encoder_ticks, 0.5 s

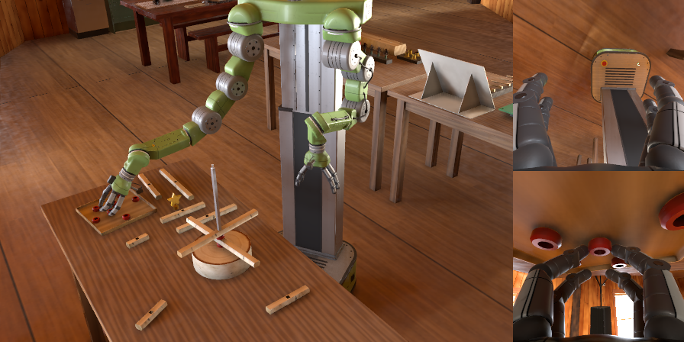R joints 30 27 8 49 156 53 92, 638 -558 32, 48 -42 -77, 66 75 0, 27, tips 19 -19 146, 18 24 147, -18 17 146, -18 -18 146. L joints -8 -56 48 115 130 135 -132, 252 172 90, 0 0 -100, 0 -100 0, 126, tips 18 74 147, 18 -74 147, -18 -74 147, -18 74 147. Torso joints 729. Base. Camera 1889 826 1131, -76 -43 -48, -46 89 -6
2391,2359,2145,2602,3821,2653,3093,27,19,-19,146,18,24,147,-18,17,146,-18,-18,146,1953,1407,2589,3358,3522,3586,544,126,18,74,147,18,-74,147,-18,-74,147,-18,74,147,729,0,0,2048

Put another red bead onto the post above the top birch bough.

2328,2253,2262,2752,3727,2861,3072,25,19,-18,147,18,23,146,-18,18,146,-18,-19,147,1954,1407,2589,3358,3522,3586,544,126,18,74,147,18,-74,147,-18,-74,147,-18,74,147,729,0,0,2048
